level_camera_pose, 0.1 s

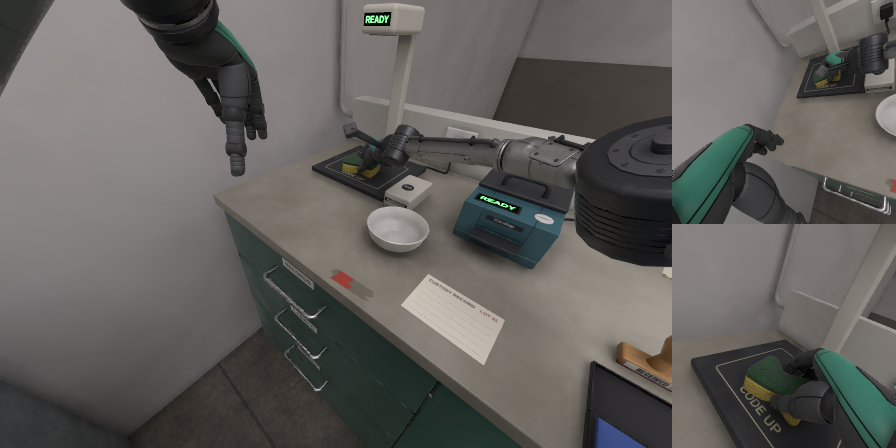R 78 309 636, -30 88 38, 21 -32 92, 40, tips 20 44 125, 21 100 124, 4 98 125, -13 97 121, -27 96 107. L -111 120 313, 0 100 0, 5 0 -100, 96, tips 15 12 123, 21 -106 124, 4 -106 125, -13 -107 122, -28 -104 102. Camera 344, 1 62 78, 100 -1 0
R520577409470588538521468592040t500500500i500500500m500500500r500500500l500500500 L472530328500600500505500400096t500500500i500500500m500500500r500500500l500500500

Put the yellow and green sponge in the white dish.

R521578408470588537521468593024t499507498i500495501m500497500r500499500
